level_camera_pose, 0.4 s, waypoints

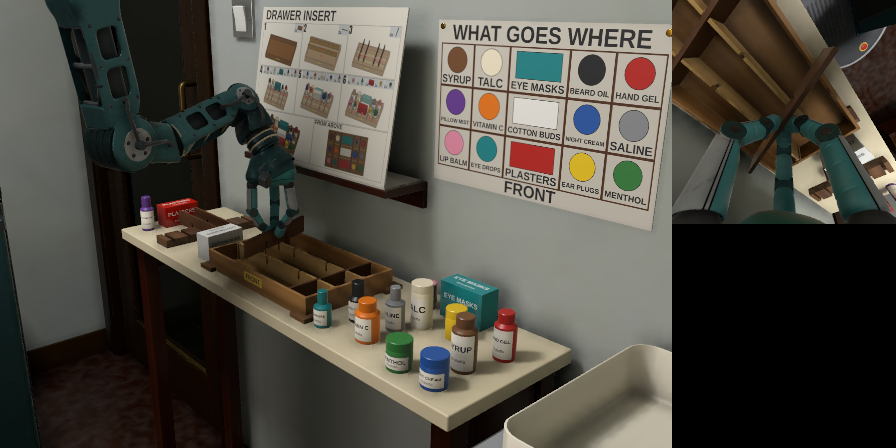R -125 420 1282, 0 100 0, -85 0 52, 0, tips 0 -12 153, 6 3 151, -6 3 151. Base. Camera 1335, 0 31 95, 100 1 0
R469605570500600500415500552000t500500500i500500500m500500500 B500500500

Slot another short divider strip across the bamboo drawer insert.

R486607558500600500435500576018t500524486i477486481m523486482
